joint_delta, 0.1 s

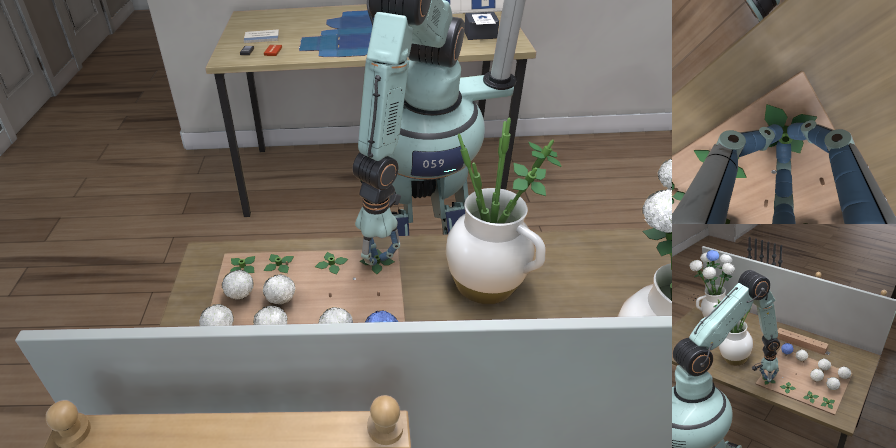R joints 32 45 120 23 9 -72, 320 -219 19, 0 0 -100, 95 32 0, 9, tips 0 -10 145, 12 6 144, -13 7 145. Torso joints 285. Base. Camera 1308 -394 930, -78 6 -63, 13 99 -6

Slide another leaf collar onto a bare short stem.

R500500499500500501491t500512493i484492491m517491489 B500500500
